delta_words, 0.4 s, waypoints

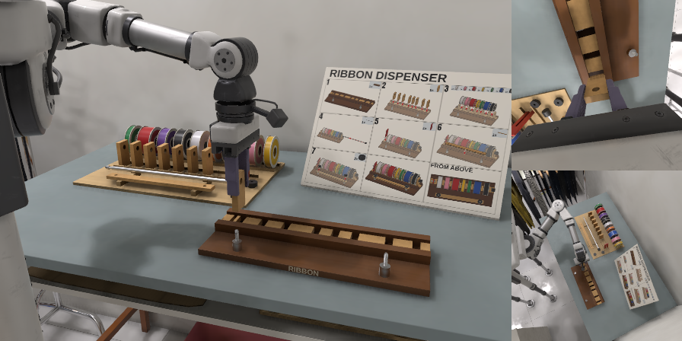R -37 286 734, 0 100 0, -35 0 -94, 36. Base. Camera 383, -1 33 94, 100 2 0

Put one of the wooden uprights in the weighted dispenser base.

R down 7 tipaway 0 close 6 B500500500
